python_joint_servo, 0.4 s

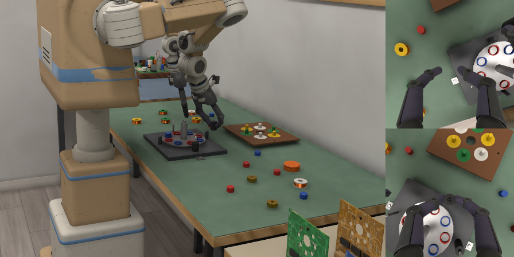R joints 102 -5 -122 106 -52 -26 -97, 397 -15 74, 44 20 -88, 41 -91 0, 16, tips 0 -17 145, 0 15 145. L joints 102 15 -117 116 -62 -12 -101, 360 131 79, 20 -7 -98, -34 -94 0, 31, tips 0 24 146, 0 -23 147. Torso joints 558. Base. Camera -310 -1436 543, 39 87 -30, 92 -40 3
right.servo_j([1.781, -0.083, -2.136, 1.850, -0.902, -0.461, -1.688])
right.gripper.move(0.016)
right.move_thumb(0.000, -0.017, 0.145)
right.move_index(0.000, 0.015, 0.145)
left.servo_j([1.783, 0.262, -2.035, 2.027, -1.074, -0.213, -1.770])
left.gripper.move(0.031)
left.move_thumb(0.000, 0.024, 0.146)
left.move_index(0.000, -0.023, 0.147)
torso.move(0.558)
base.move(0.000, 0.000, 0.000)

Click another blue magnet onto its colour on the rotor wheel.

right.servo_j([1.817, -0.146, -2.082, 1.903, -0.843, -0.433, -1.866])
right.gripper.move(0.001)
right.move_thumb(0.000, -0.006, 0.141)
right.move_index(0.000, -0.001, 0.139)
left.servo_j([1.766, 0.411, -2.097, 1.734, -1.004, -0.070, -2.119])
left.gripper.move(0.030)
left.move_index(0.000, -0.024, 0.147)
